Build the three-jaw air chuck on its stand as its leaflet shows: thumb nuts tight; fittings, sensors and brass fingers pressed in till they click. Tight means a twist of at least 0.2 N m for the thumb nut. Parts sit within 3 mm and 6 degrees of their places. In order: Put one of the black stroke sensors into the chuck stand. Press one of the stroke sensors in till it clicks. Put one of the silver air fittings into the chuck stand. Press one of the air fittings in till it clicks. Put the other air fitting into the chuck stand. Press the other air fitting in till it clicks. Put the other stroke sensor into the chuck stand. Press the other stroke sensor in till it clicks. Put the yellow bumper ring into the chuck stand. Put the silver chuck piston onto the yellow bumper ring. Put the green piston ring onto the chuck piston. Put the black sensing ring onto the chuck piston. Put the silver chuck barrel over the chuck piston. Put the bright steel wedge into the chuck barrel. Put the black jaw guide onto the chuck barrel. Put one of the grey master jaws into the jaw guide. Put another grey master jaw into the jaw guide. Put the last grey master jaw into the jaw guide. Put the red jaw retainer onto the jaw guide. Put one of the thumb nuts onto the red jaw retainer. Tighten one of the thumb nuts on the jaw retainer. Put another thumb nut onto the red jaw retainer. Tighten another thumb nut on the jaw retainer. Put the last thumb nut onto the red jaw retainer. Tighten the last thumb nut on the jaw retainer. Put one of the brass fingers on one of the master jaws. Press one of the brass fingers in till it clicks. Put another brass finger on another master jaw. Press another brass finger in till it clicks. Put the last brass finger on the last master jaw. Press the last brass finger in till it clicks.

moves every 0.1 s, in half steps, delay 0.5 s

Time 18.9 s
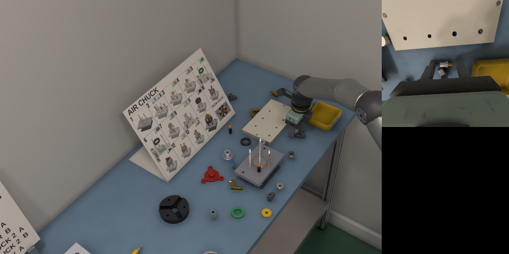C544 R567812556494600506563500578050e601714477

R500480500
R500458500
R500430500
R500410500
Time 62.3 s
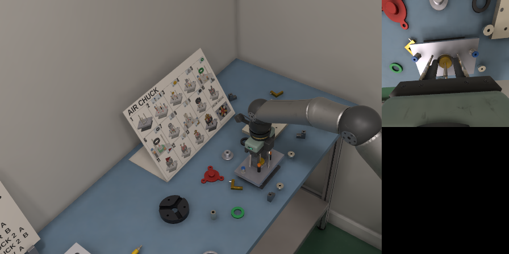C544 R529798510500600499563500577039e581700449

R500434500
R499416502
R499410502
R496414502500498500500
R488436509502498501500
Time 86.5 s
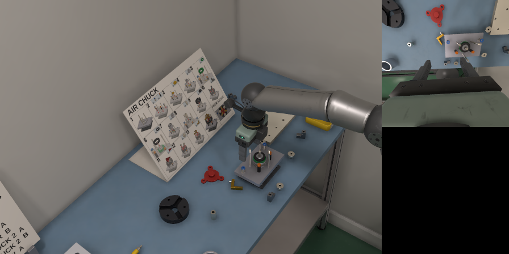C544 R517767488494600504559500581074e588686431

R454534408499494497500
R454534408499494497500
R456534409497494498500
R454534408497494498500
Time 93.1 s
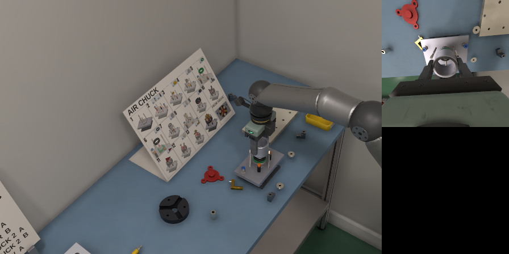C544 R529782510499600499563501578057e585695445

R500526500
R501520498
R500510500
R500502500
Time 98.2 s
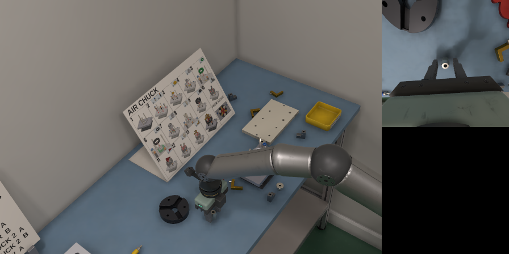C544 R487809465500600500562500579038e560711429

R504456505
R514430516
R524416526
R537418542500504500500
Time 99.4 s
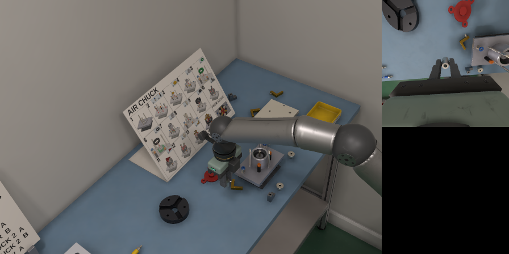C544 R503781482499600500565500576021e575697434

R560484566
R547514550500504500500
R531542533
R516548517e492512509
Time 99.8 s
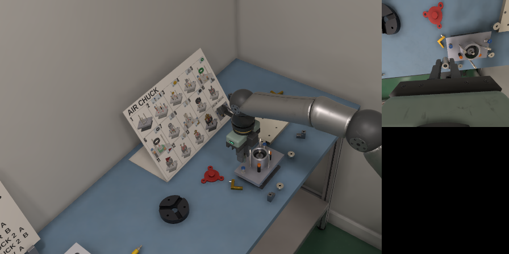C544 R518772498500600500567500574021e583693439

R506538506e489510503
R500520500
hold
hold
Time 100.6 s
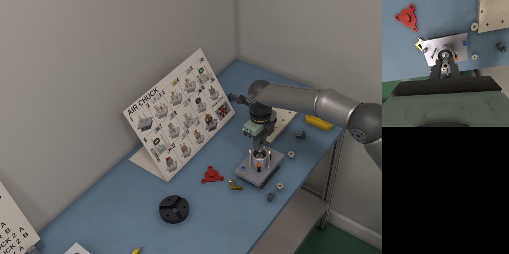C544 R529779510500600500570500572021e585694444

R500520500
R501524498
R500526500
R500518500
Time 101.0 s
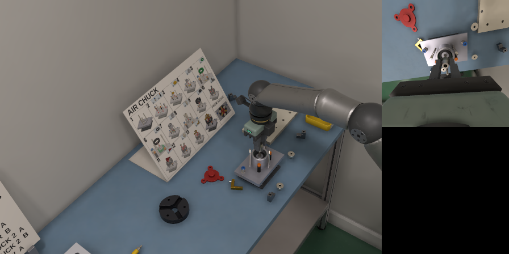C544 R529781511500600500570500572021e584695445

R500508500
R500504500
hold
hold
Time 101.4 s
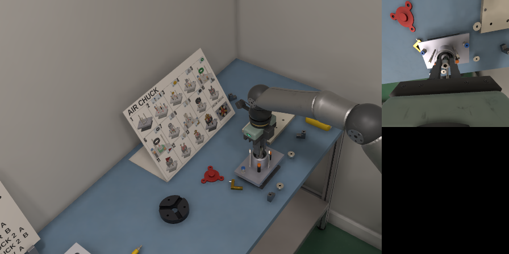C544 R529786511500600499570500572021e583696446

R500502500500500500510
R500502500500500500508
hold
hold
R500488500
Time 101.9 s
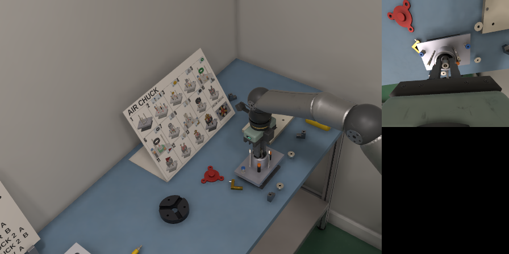C544 R529787511500600499570500572021e583697446

R500468500
R498444499
R495422497
R480424490501496503500
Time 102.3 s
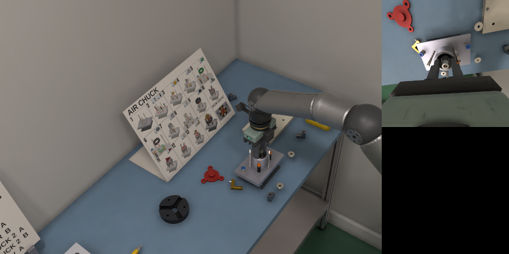C544 R529787511500600499570500572029e583697446

R459448482501492506500
R438484471502488508540
R422516463504486509540
R413534458505484510540
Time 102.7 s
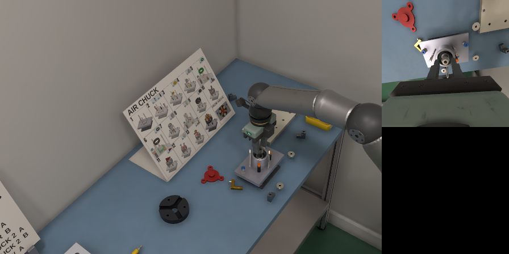C544 R528778510500600499570500572029e585694444

R409538457504484512540
R410538456504484512533
R412540457507484511500
R410540458507484511500
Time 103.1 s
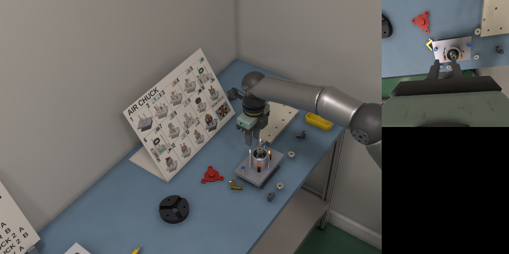C544 R518770505495600501564503577053e583694442

R412538457507484511500
R410538458507484511500
R410538456507484511500
R410538456507484511500
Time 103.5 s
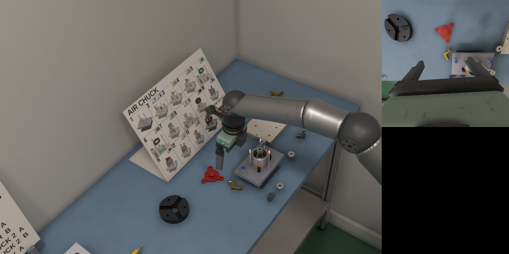C544 R498778496487599503554504584110e575700440

R412538457509484512500
R418536461507486511500
R429530467506488509500
R448526477506492506500
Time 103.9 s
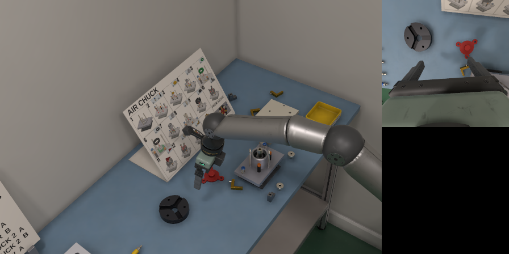C544 R478787486478597506543504590110e565710438

R475528487504496505500
R493522496501498503500
R498510499
hold
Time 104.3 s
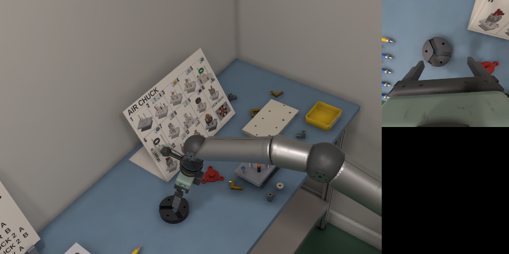C544 R459795477470595509532502595110e556722435

hold
hold
R501518503
R501536503
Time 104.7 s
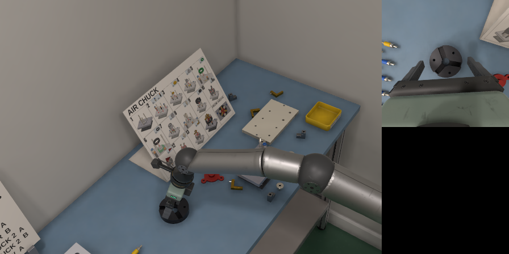C544 R454800475467594510529500596110e554726435

R500544500
R500542500
R500530500
R500516500
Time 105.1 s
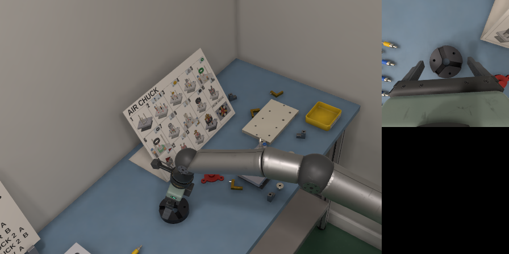C544 R454802475467594510529500596110e554726435

hold
hold
R500500500502500501478
hold
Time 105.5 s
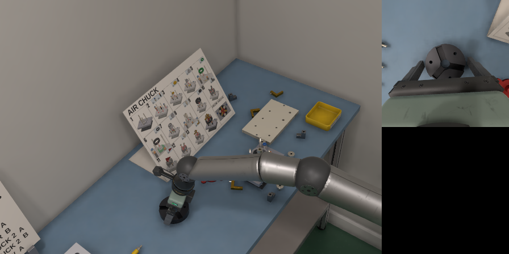C544 R453810475467594509529500596110e553730436

hold
hold
R500496500
R502480501
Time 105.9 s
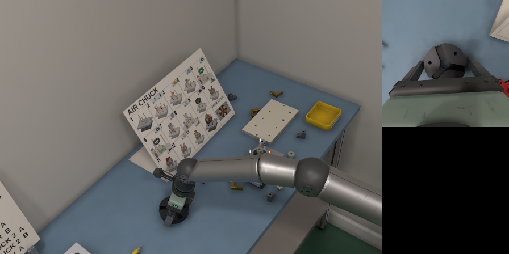C544 R454811475467594510529500596105e553729436

R503458502500502500500
R515430510500504500500e515460491
R531416515498506499500
R551418525498512499500
R566432534499518497500
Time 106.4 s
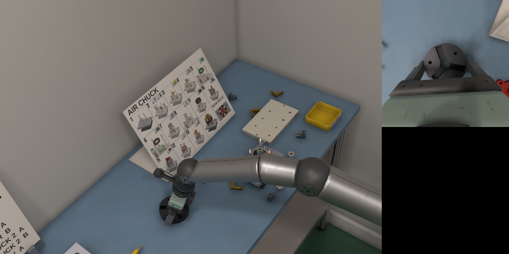C544 R454811475467594510529500596099e553729435

R577448539499520497500
R583460540500520500500
R587464542500520500500
R588464543499522497500
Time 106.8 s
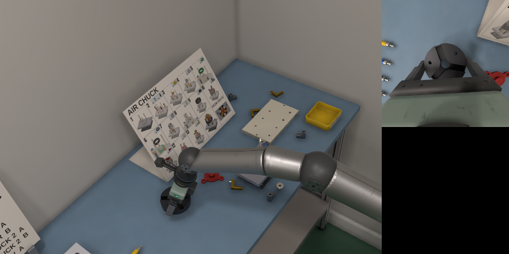C544 R459795477468594511533500595099e559717434

R586464544499522497500
R587466542500522500500
R588466543500522500500
R587464542500522500500
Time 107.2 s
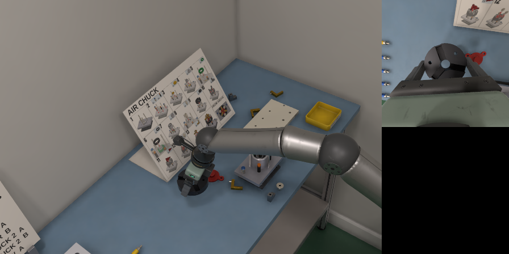C544 R476785486470594515547500588099e570702433

R586464544501522498500
R584466543500522500500
R582468542502522501500
R581476541502520501500
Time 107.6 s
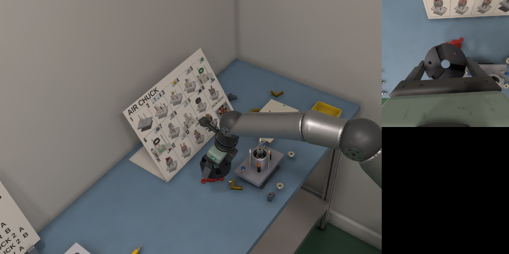C544 R496778495474594520561500579099e581691432

R565498531500516500500
R545524523500512500500
R523532512
R510528504e488504500
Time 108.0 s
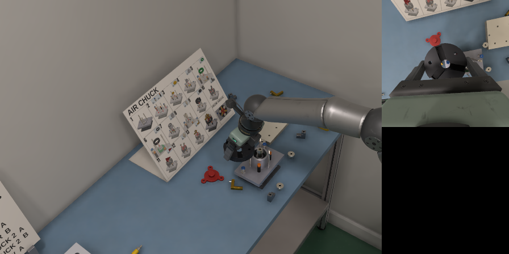C544 R515770505477594524574500567099e591684431

R503514499e489504498
R499504497
hold
hold
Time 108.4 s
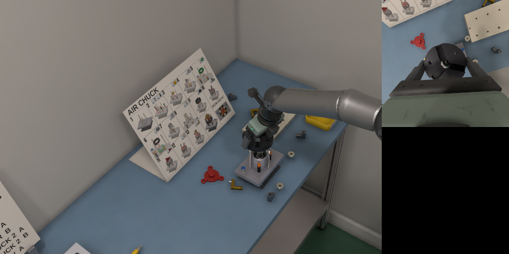C544 R528772511480594527581500559099e594683432

hold
hold
R500504500502502501500
R500510500
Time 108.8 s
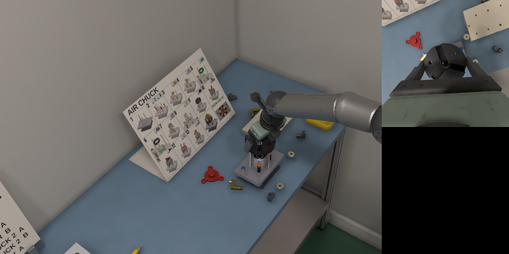C544 R528775512480594527581500559099e593683432

R500514500
R500516500
R501524498
R501530498
R500530500
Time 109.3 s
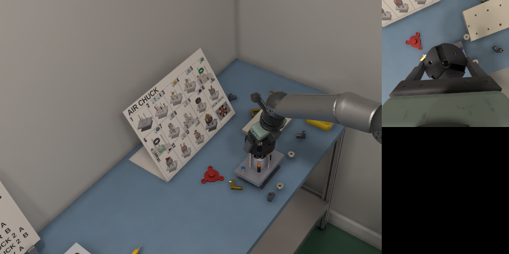C544 R528777512480594528581500558099e592684432

R500522500
R501514498
R501508498
hold
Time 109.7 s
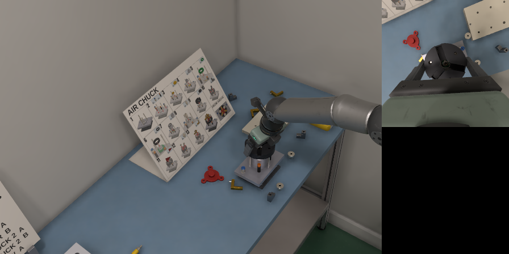C544 R528782511480594528581500558099e591685433

hold
R500500500501500498510
R500500500501500498508
R500498500
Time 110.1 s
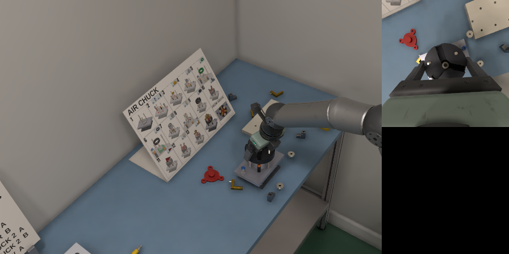C544 R528786511480594528581500558099e589686434

R502478501
R502454501
R503430502500498500500
R509420508498494499500
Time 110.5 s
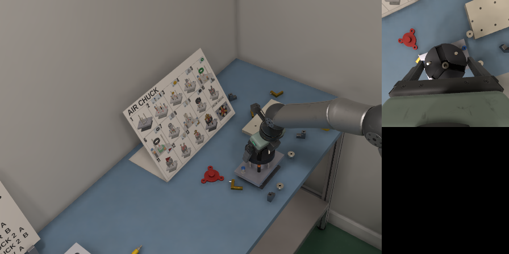C544 R528786511480594529581499558107e589686434

R528440522497488493500
R545476537496482488460
R560512551492474486460
R569536559492468483460
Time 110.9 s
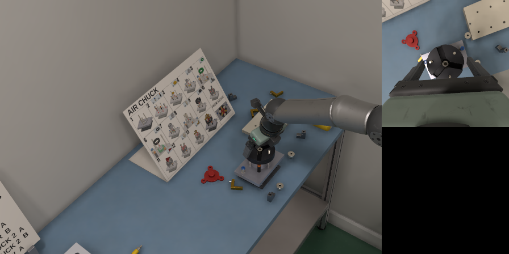C544 R528777512480594528581499559107e592684432

R576546564492468483463
R575548561491468485500
R574548563490466486500
R576548564490466486500
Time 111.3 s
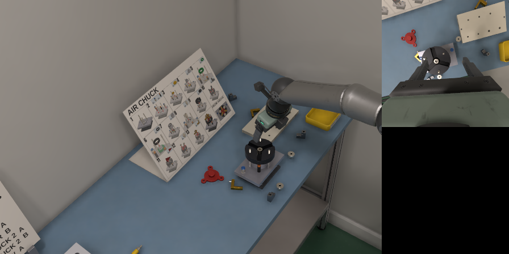C544 R538770519484596522572496570067e597683437

R575548561489466488500
R573546560489468488500
R562546552490474489500
R545546537493480493500
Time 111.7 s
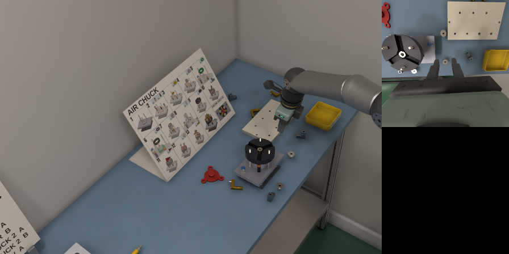C544 R555781533491599512551494586030e599690451

R523542519497488498500
R508534505
R502520501
hold
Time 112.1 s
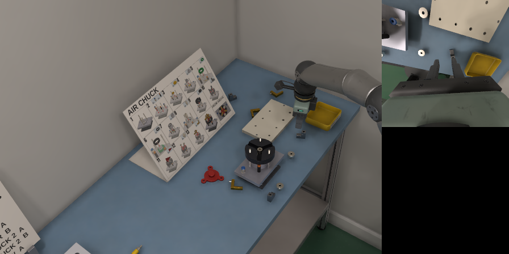C544 R571791546499600502528499596030e602701466

hold
hold
hold
R498516499
